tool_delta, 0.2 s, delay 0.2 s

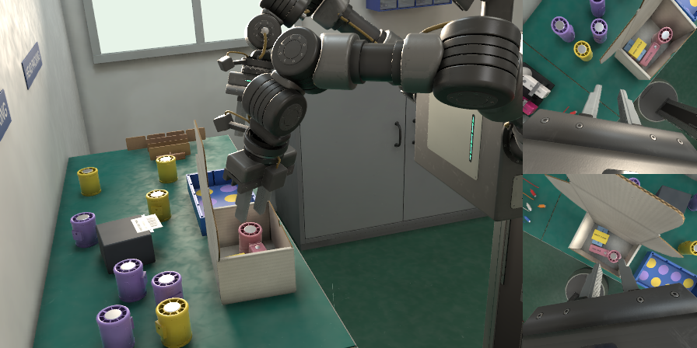R -58 394 1177, -22 94 -26, -81 -3 59, 30. L -48 434 885, -24 94 25, 75 2 66, 30. Base. Camera 697, -3 39 92, 100 7 0

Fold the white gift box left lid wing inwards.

R485556480511495465500 L532477512486497533500 B500500500
